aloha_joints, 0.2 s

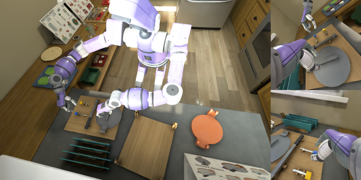R joints 59 67 -29 76 103 -56 -11, 541 -394 852, -6 45 -89, 99 13 0, 23, tips 15 21 124, 15 73 125, 6 44 74, -10 40 66. L joints 110 12 -94 87 73 -47 8, 505 -144 859, 6 2 -100, -32 95 0, 31, tips 15 -24 124, 21 -69 125, 4 -69 125, -12 -70 122. Torso joints 386. Base. Camera 750 207 1654, -50 -24 -83, -34 94 -7
[1.918, 0.204, -1.648, 1.526, 1.267, -0.815, 0.131, 0.32, 0.015, -0.024, 0.124, 0.021, -0.069, 0.125, 0.004, -0.069, 0.125, -0.012, -0.070, 0.122, 1.035, 1.162, -0.512, 1.335, 1.792, -0.970, -0.190, 0.24, 0.015, 0.021, 0.124, 0.015, 0.073, 0.125, 0.006, 0.044, 0.074, -0.010, 0.040, 0.066, 0.386, 0.000, 0.000, 0.000]

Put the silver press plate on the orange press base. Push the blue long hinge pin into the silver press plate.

[1.885, 0.169, -1.637, 1.433, 1.386, -0.788, -0.111, 0.32, 0.015, -0.023, 0.125, 0.021, -0.069, 0.126, 0.004, -0.069, 0.125, -0.012, -0.071, 0.122, 1.105, 1.080, -0.524, 1.213, 1.781, -1.020, -0.253, 0.23, 0.015, 0.021, 0.124, 0.015, 0.073, 0.125, 0.006, 0.044, 0.074, -0.010, 0.040, 0.065, 0.386, 0.000, 0.000, 0.000]
